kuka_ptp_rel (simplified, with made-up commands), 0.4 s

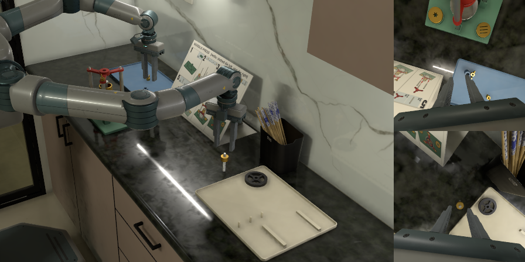R joints 92 53 -91 65 91 -90 -18, 696 -520 115, 0 1 -100, 50 -87 -1, 47. L joints 102 17 -114 68 -71 76 72, 738 115 107, 0 0 -100, -44 90 0, 37. Torso joints 669. Base. Camera -242 -1807 1140, 46 72 -52, 85 -53 1

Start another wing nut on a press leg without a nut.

R: PTP_REL {A1 -0.05, A2 0.02, A3 0.01, A4 -0.11, A5 0.03, A6 0.04, A7 -0.13}
L: PTP_REL {A1 -0.90, A2 3.86, A3 -2.05, A4 3.61, A5 -1.63, A6 -2.93, A7 9.33}
